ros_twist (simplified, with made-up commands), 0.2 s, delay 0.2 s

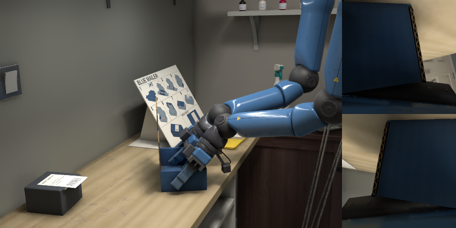R 552 -114 27, 71 -9 -70, -12 96 -25, 28. L 527 100 28, 66 27 -70, -13 96 25, 25. Base. Camera 426 1293 541, 9 -97 -25, -100 -8 -3

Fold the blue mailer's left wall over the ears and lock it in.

right_twist: {linear: {x: 0.001, y: 0.014, z: 0.035}, angular: {x: 0.00, y: 0.00, z: 0.00}}
right_gripper: {position: 0.036}
left_twist: {linear: {x: -0.005, y: -0.014, z: 0.039}, angular: {x: 0.01, y: 0.00, z: 0.00}}
left_gripper: {position: 0.036}
cmd_vel: {linear: {x: 0.000, y: 0.000}, angular: {z: 0.00}}
